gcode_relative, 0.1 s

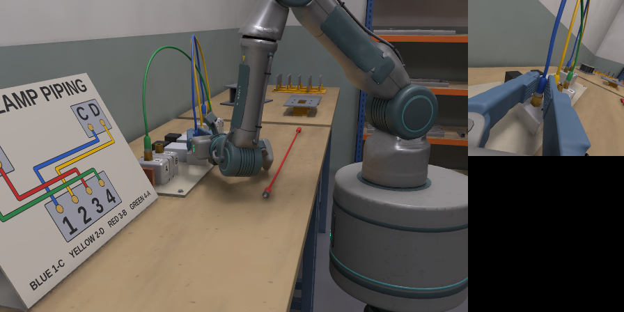R 518 76 85, 71 -71 0, -71 -71 1, 13. Base. Camera 21 1154 374, 33 -90 -28, -94 -35 0

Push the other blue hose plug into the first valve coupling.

G91 G1 X-0.4 Y-0.2 Z0.1 A0.0 B0.0 C0.0 S23.0
